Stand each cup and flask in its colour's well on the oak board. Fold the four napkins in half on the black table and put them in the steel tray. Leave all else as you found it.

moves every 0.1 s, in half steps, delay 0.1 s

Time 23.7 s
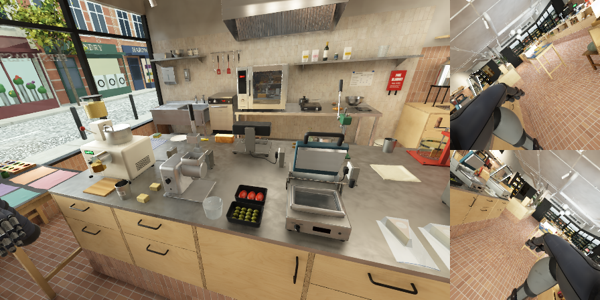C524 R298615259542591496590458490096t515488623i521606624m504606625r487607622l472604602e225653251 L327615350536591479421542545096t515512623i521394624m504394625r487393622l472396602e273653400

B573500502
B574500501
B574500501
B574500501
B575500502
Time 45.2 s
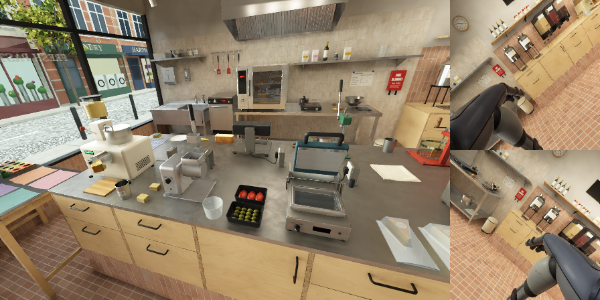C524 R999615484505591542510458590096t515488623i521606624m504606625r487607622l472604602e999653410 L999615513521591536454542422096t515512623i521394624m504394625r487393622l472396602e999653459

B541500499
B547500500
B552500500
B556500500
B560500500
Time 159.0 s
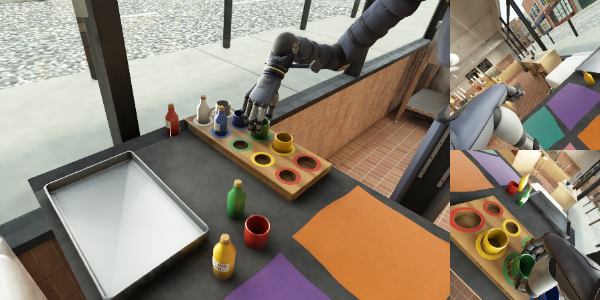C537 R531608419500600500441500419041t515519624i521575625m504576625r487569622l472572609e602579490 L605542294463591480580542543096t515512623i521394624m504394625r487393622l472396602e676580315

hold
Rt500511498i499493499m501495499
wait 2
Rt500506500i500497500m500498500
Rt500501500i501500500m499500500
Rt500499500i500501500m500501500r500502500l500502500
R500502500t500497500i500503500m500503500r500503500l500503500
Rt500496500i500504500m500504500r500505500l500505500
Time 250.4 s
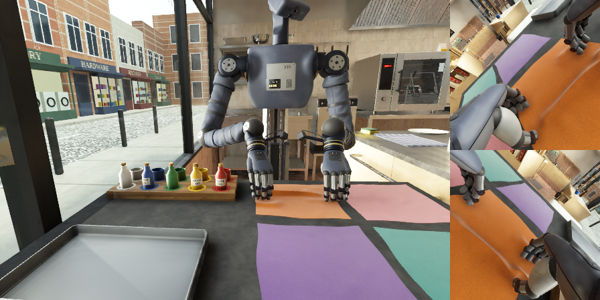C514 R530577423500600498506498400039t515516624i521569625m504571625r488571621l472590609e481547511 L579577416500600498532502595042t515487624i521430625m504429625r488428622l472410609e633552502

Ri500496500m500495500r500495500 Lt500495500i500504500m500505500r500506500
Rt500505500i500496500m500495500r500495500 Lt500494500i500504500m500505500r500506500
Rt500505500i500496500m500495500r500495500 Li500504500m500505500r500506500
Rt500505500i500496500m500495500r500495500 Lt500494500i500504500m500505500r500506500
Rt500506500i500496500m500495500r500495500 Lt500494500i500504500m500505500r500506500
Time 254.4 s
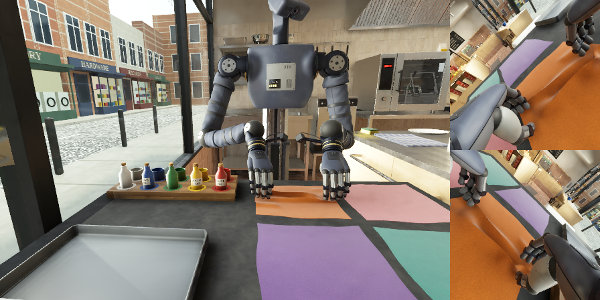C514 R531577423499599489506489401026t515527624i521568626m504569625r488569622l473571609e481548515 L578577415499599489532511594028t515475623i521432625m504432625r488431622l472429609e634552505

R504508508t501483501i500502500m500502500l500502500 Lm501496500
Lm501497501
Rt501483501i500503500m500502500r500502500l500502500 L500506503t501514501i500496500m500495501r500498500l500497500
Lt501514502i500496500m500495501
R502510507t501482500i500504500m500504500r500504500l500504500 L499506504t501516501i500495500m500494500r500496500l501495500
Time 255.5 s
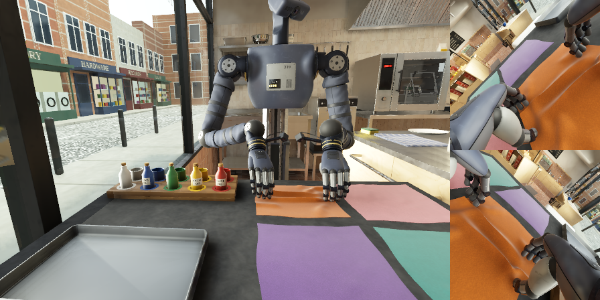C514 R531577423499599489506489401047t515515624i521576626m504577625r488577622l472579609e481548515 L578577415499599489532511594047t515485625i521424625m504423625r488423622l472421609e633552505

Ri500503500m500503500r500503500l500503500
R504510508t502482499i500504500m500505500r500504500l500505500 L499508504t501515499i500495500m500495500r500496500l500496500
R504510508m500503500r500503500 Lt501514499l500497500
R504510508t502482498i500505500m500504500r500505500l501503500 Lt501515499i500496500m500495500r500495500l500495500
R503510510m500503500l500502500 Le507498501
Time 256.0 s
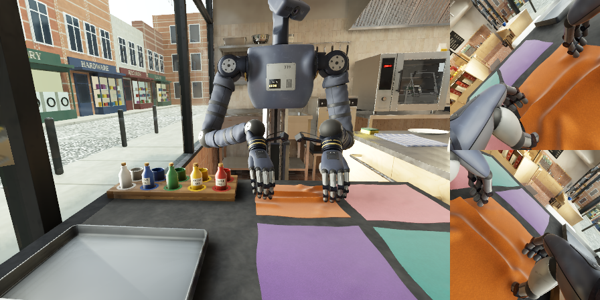C514 R532576423499599490506490401060t515507624i521582626m504582625r488583622l472585609e482548515 L577577415499599489532511594061t515493624i521417625m504417625r488418622l472415609e633552504

R503510510t501484498i500505500m500505500r500504500l500504500 L499508504t502514498i500496500m500496500r500495500l500496500e514498496
R504510508t501487498r500503500 Le511498499
R504510508t501487498i500504500m500505500r500504500l501502499 Lt502512498i500495500m500496500r500496500l501499500
Rm500503500l500502499 L499506504t502509499l501498499
R503508510t501488498i500504500m500504500r500505500l500505498 Lt501510499i500495500m500495500r500496500l500496498
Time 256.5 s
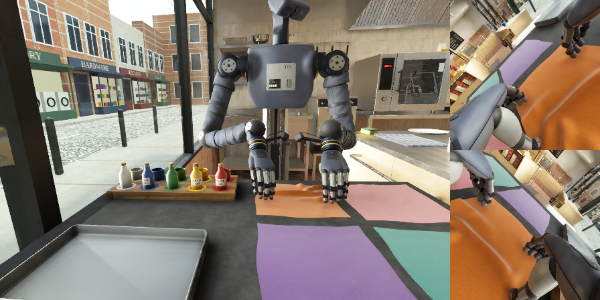C514 R532576424499599490506490401075t515498624i521589626m504589625r487589622l473590609e482548515 L577577415499599489532510594075t515502623i521411625m504412625r488411622l472410609e635552503

Rt501490498l500502500 Lt501508499
Lt501506499
Rt501496499l500501500 Lt501503499
Rt501499500 Lt501502500
Rt502501500 Lt501500500
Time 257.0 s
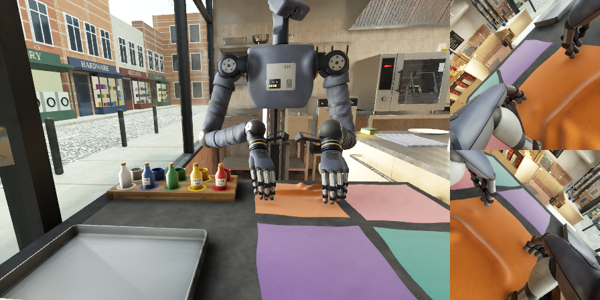C514 R532577425499599490506490401083t515494623i521592626m504592625r487593622l472594608e482548516 L577577415499599490532510594082t515505623i521408625m504408625r488408622l473410609e634552503

Rt502502500 Lt502499500
R502506504 Lt502498500
Rt501502500 L500504500t502497500
Lt502496500
R501500498500500500500t502502500 L498500499502500501500t502496500
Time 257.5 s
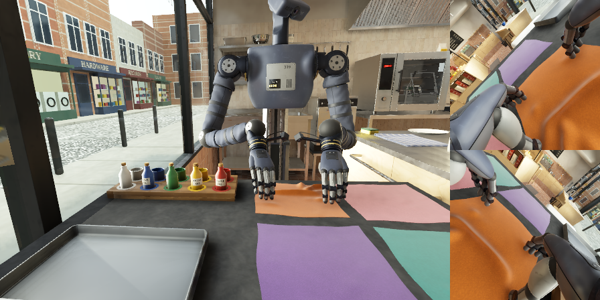C514 R532577425499600490506490401080t515497623i521592626m504592625r487593622l472594607e482549516 L577577416499599490532510594080t515502623i521408625m504408625r488408622l473410609e634552503

R500496497503500500500t502502500 L500494497t501495500
R500492497t501503501 L500490497502498501500t500497501
R498488499t499503502 L500488500t499499501
R498490496 L500490503500500500500t499500501
R496496492 L499494504
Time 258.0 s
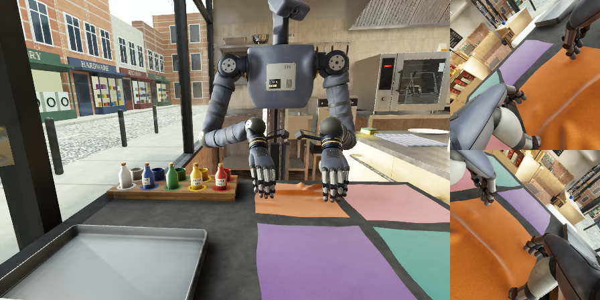C514 R532575425499600492506492401077t515500625i521592626m504592625r487593622l472594607e482548514 L577575415499600491531509595076t516498624i521408625m504408625r488408622l473410609e634552502

R494500488 L498500503
R494502488 L498504503
R498506493 L499508502
R500510497 L500510500
R500510500 L500510500
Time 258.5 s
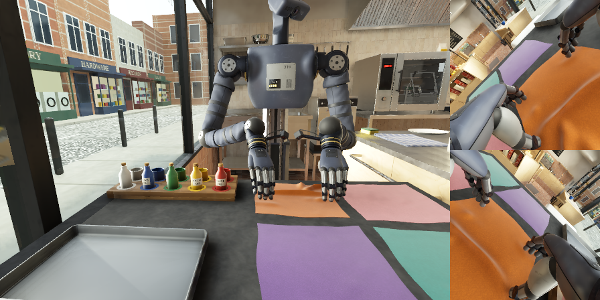C514 R531576422499600492506492401076t515501625i521592626m504592625r487593622l472594607e482548513 L577576416499600491532509594076t516498625i521408625m504408625r488408622l473409609e634552503

R502510501 L500508500
R502508501 L500506500
R499508502 L500504500
hold
Lt499501500
R498508499 L500504497
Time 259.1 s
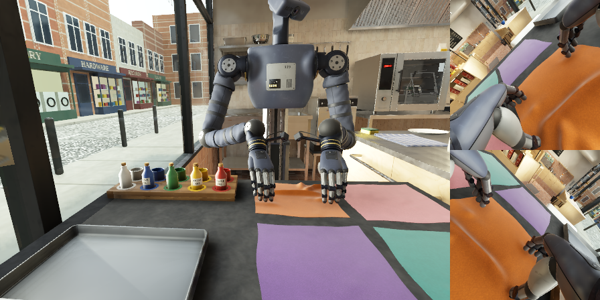C514 R531577422499600492506492401076t515501625i521592626m504592625r487593622l472594607e482548513 L577577416499600491532509595076t515498625i521408625m504408625r488408622l473409609e634552503

R498508496t500501500 L499504494
R498508493t500501499 L501504493t499501499
R499506492 L502504491
R497506490t500504500 L500504490t499499500
R497506490 L500504490t499497500
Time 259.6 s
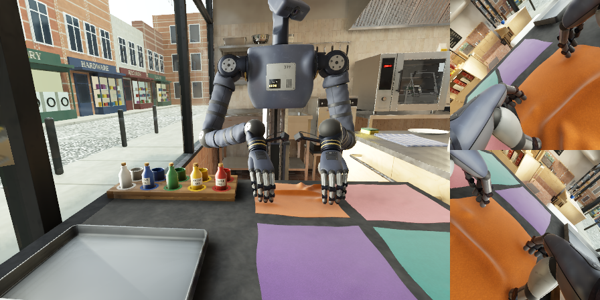C514 R531577421499600492506492400079t515498624i521592626m504592625r487593622l472594607e482548512 L577577415499600492531508595079t516502624i521408625m504408625r488408622l473409609e633552502

R497506490t500506501 L500504490
R496506489 L500504490t499495501
R497506488t500508501 L499504489t499495501
R497506488t499510501 L499504489
Rt499511501 Lt499493501
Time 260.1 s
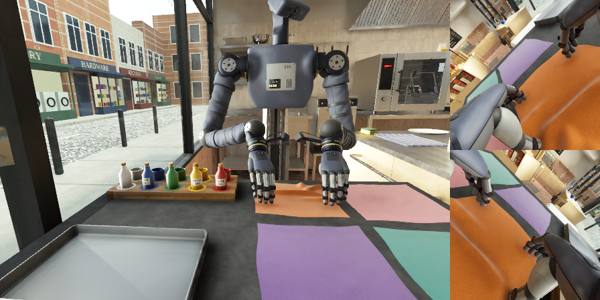C514 R531577420499600493506493400081t516496624i521592626m504592625r487593622l472594607e483548511 L576577413499600492531508595080t515502624i521408625m504408625r488408622l473409609e633552500

Rt499512501
Rt499513501 Lt499492501
Lt499492500
Rt499513501 Lt499492500
hold
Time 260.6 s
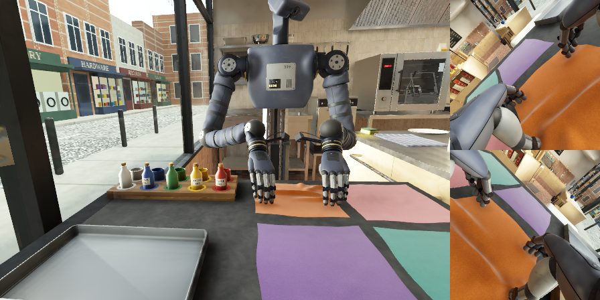C514 R531577419499600492506492400078t515499624i521592626m504592625r487593622l472594607e483548510 L576577413499600492531508595076t514498624i521408625m504408625r488408622l473409609e633552500

Lt500494500
Rt500512501
R498506496t500512500 Lt500495501
R498506499 L500504500t500496501
R499506504 L502504504t501497501
R499506507 L502504507
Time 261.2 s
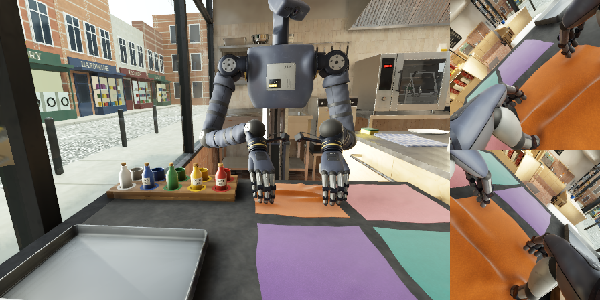C514 R531577420499600492506492400072t514505624i521592626m504592625r487593622l472594607e483548511 L576577413499600491531508595073t514495625i521408625m504408625r488408622l473409608e633552501

R499506507 L503504510t501499500
R501506508t501504501 L501506511t501501500
R501506511t501502501 L501506511t502504500
R501506511t502499501 L503506512t502507500
R501508511t502495501 L503506512t502509500
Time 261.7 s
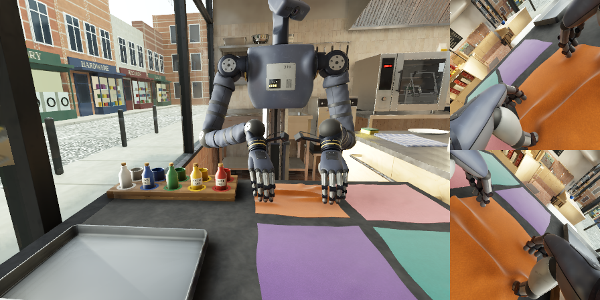C514 R531577422499600492506492401064t513512625i521592626m504592625r487593622l472594607e482548513 L577577416499600491532509594069t514491625i521408625m504408625r488408622l473409608e634552503

R501508511t503492501 L501506511t502510499
R501508511t503488500 L501506511t502510499
Rt504485499 Lt503510499
Rt504483499 L502504504t503509499
R501504506t504483498 L500500503t502509499
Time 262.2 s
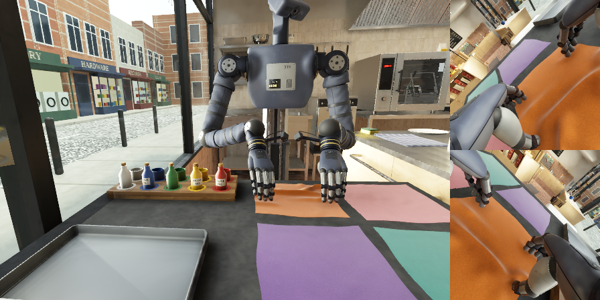C514 R531576423499600491506491401068t515509625i521592626m504592625r487593622l472594607e482548514 L577577417499600491532509594075t515498624i521408625m504408625r488408622l473408608e634552504

R501498506t503484498 L500494503
R500492503t502488498 L500488500
R500486500t499499500 L500486500t499497500
R500488500t498506501 L500490500t499495501
R500494500t498507501 L500494500t499495501
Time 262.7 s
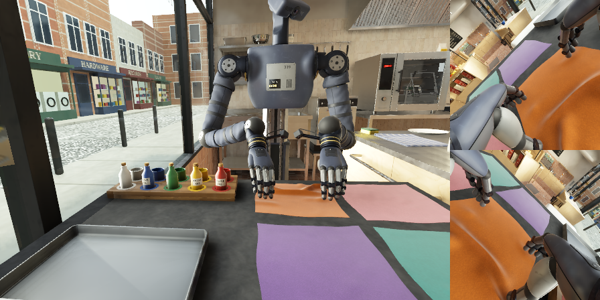C514 R531574424499600492506492401081t516496624i521592626m504592625r487593622l472594607e482548514 L577574418499600491532509595079t516502624i521408625m504408625r488408622l473408608e634552504

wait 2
L500500500
hold
Rt500503500i500499500m500499500r500498500l500499501 Lt499498500i500502500m500502500r500501500l500499500
Rt500505501 Lt499496500i500503500m500501500
R500500503t500504500i500498500m500497500r500497500l500498501 L502500501503502500500t500498500i500503500m500503500r500502500l500502501
R498500506503502500500t499501500i500501500m501500500r500497500l500497501 L503500502i500501500m500501500r500503500
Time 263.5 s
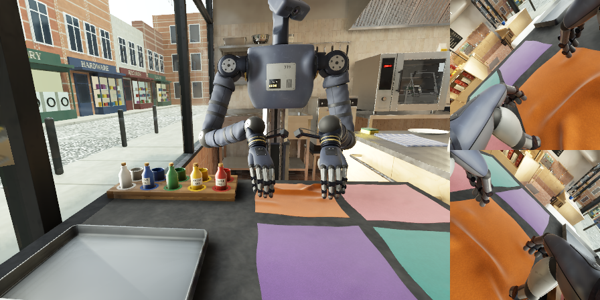C514 R531574424499600491506492401072t516504625i521591626m504591625r487591622l472593608e482548514 L577574418499600492532508594072t515497625i521410625m504409625r488409622l472407608e634552503

R498500506t500505500i500499500m500499500r500496500l500496501 L504502501503502500500t500496500i500503500m500502500r500506500l500505501
R499500507503502500500t500504500i500497500m500495500r500496500l500496501 L503502502503504500500t500498500i500504500m500503500r500502500
R499502507503504500500t500504500i500493500m500495500r500495500l500495500 L503502502503504500500t500496500i500505500m500505500r500505500l500504500
R499500507503504500500t500503500i500497500m500495500r500495500 L503500502503502500500t500496500i500505500m500505500r500504500
R499500507503502500500t500503500i500497500m500495500r500495500l500495500 L506500502503502500500i500505500m500505500r500505500l500504500
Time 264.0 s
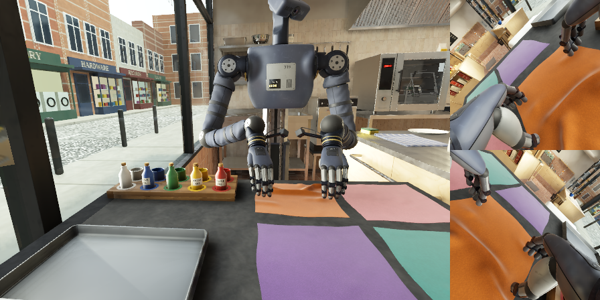C514 R531574426499600494503494400062t515509625i521586626m504586626r488585622l472585609e482549515 L578574418499600494534506594064t515493625i521415625m504414625r488415622l473414609e636552503

R498500506503502500500t500504500i500496500m500495500r500496500 L504500501503502500500t500496500i500505500m500505500r500504500
R498502506503502500500m500495500r500496500l500497500 L502502501503502500500t500496500i500504500m500505500r500504500l500503500
R499502504503502500500t500504500i500496500 L502502501t500496500m500504500l500502500
R500500503t499500500i500500499m500499500r500499500 L502500501501502498500t500496500
Rt500505499i500497499m500498499 Li500503500
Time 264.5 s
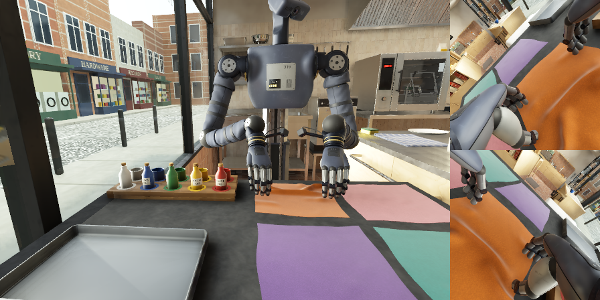C514 R531575427499600497501497400051t515514625i521581626m504579626r488579622l472581609e483549515 L579575419499600497536503593051t515487625i521421625m504421626r488421622l473419609e637551502

Rt500502500i500497500m500499500 Li500501500
Rt500503500m500499500
Rt500499500 Li500499500
hold
R500506500 L502504501
R499510502 L502510501502498501500
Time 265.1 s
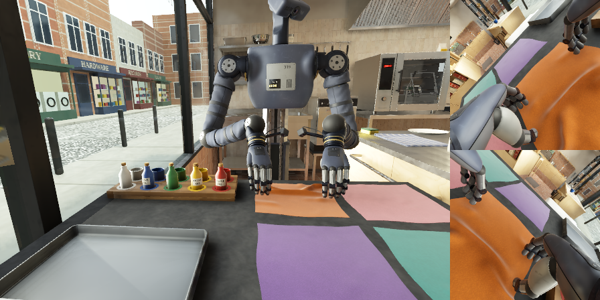C514 R531575427499600497501497400047t515515624i521578625m504578625r488579622l472581609e483549515 L579575419500600497537503593048t515485625i521422625m504421626r488421622l472419609e637551502

R500510503 L500512500
R500510500 L500508500
R500508500 L500508500
R500506500 L500508500
R500506500 L500506500
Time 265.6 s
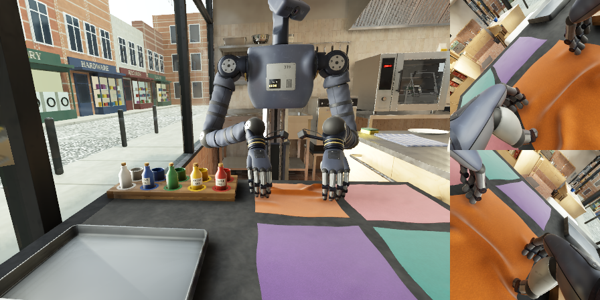C514 R531577428499600497501497400048t515515624i521578625m504578625r488579622l472581609e483549516 L579577419499600498536503593048t515485625i521422625m504421626r488421622l472419609e637551503

R500508500 L500506500
L500506500
hold
hold
R498508496t501502500i500498500m500499500r500494500l500494500 L498506496t500497500i500501500m500501500r500507500l500506500
R499508492500500500500t501507500i500496500m500498500 L498506493t501493499i500503499m500502499
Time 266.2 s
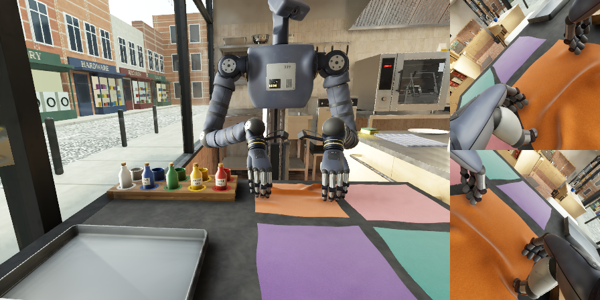C514 R531577428499600497502497400048t515515624i521578625m504578625r488579622l472580609e483549516 L579577419499600498536502593048t515485625i521422625m504422626r488421622l472419609e636551502

R499508492t500501500i500499500m500499500r500495500e495498493 L499506492t500498500i500501500m500501500
R499508492t501507500i500498500m500499500r500497500l500498500 L497506490t501493499i500502500m500501500l500502500
R497508490t501501500i500497500m500497500r500499500l501500500 L497506490t501490499i500503500m500502500
R497508490t501505500i500498500m500499500r500498500l500498500 L497506490t500499500m500503500r500502500l500502500
R499508492t501511499i500497499m500499499r500498500l500498500 L497506490i500504500m500505500
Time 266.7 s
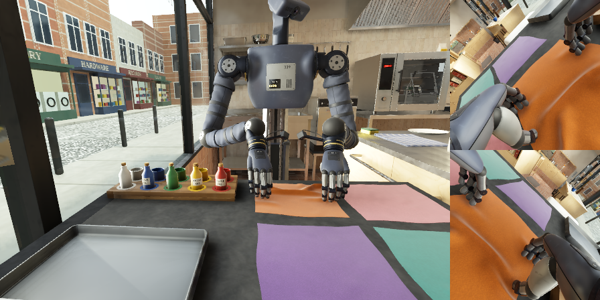C514 R531577426499600497502497400048t515511624i521574625m504575625r488572622l473575609e483548514 L578578418499600498536502593045t515485624i521426625m504424625r488428622l472426609e636551501

R499508492t500503500i500495500m500495500r500497500l500497500 Li500504500m500505500r500503500l500503500
R497508490m500496500 L498506493m500505500
R499508489i500496500m500496500r500497500l500496500 L499506492i500504500m500505500r500503500l500504500
R497508490t500504500i500497500m500495500l500497500 L499506492t501497500m500504500
R499508492t501508500i500499500m499500500r500496500l500496500 L499506492t501497500i500503500m500505500r500504500l500504500
